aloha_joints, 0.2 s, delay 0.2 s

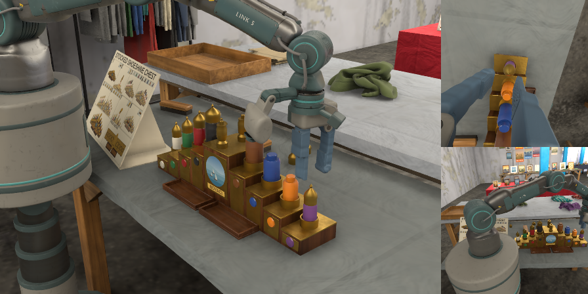R joints 51 71 46 -1 64 -140, 504 -583 887, -2 0 -100, -100 -1 2, 38. Torso joints 252. Base. Camera -52 -1373 1340, 39 84 -38, 90 -43 -3
[0.882, 1.241, 0.795, -0.022, 1.114, -2.451, 0.43, 0.252, 0.000, 0.000, 0.000]

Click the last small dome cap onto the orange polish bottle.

[0.761, 1.017, 1.151, -0.015, 0.990, -2.324, 0.43, 0.252, 0.000, 0.000, 0.000]
